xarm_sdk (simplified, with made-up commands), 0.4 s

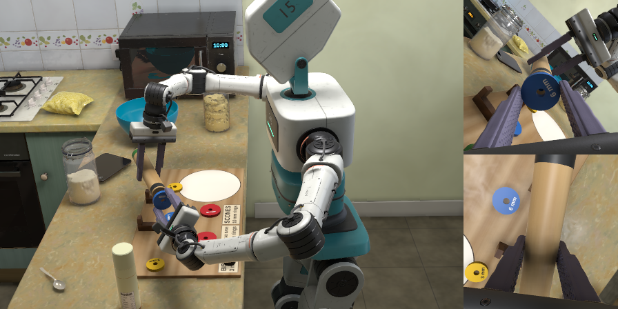R 515 -28 153, 19 6 -98, 95 24 20, 43. L 471 138 162, 25 -97 0, -55 -14 82, 55. Base. Camera 413 1594 1074, -8 -88 -47, -99 11 -4
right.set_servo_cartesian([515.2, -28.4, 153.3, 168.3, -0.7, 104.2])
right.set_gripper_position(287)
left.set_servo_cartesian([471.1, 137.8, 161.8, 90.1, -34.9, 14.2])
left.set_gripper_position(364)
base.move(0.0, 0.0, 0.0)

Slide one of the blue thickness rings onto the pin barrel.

right.set_servo_cartesian([514.9, -28.6, 154.7, 168.3, -0.6, 104.2])
right.set_gripper_position(221)
left.set_servo_cartesian([473.7, 128.5, 163.6, 90.7, -35.0, 13.8])
left.set_gripper_position(298)
